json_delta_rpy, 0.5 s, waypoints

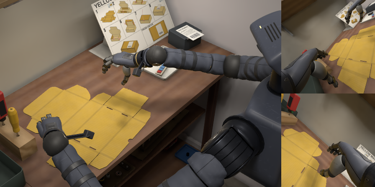R 707 -25 144, 36 9 -93, 90 22 37, 71, tips 15 4 124, 21 89 126, 4 90 125, -12 89 122, -27 91 108. L 621 347 149, 32 -20 -93, -79 48 -37, 96, tips 15 9 124, 21 -104 125, 4 -104 126, -13 -105 122, -28 -103 103. Base. Camera -269 970 1227, 49 -58 -64, -76 -65 1

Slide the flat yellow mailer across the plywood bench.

{"right": {"position": {"x": 55.8, "y": -20.9, "z": -53.7}, "rotation": {"roll": -0.1, "pitch": -0.4, "yaw": 0.0}, "grip": 0.53, "thumb": {"thumb_x": 0.0, "thumb_y": 17.8, "thumb_z": -0.9}, "index": {"index_x": 0.0, "index_y": -8.6, "index_z": 0.0}, "middle": {"middle_x": 0.0, "middle_y": -5.8, "middle_z": 0.0}, "ring": {"ring_x": 0.0, "ring_y": -4.8, "ring_z": 0.0}, "little": {"little_x": 0.0, "little_y": -4.0, "little_z": 1.0}}, "left": {"position": {"x": 86.2, "y": -45.3, "z": -52.4}, "rotation": {"roll": 0.0, "pitch": 0.6, "yaw": 0.9}, "thumb": {"thumb_x": 0.2, "thumb_y": 1.1, "thumb_z": -0.5}, "index": {"index_x": 0.0, "index_y": -1.5, "index_z": -0.5}, "middle": {"middle_x": 0.0, "middle_y": -0.4, "middle_z": 0.0}, "ring": {"ring_x": -0.1, "ring_y": 0.0, "ring_z": 0.0}, "little": {"little_x": 0.0, "little_y": -1.2, "little_z": -0.7}}, "base": {"forward": 0.3, "left": 0.0, "turn_left": 0.1}}
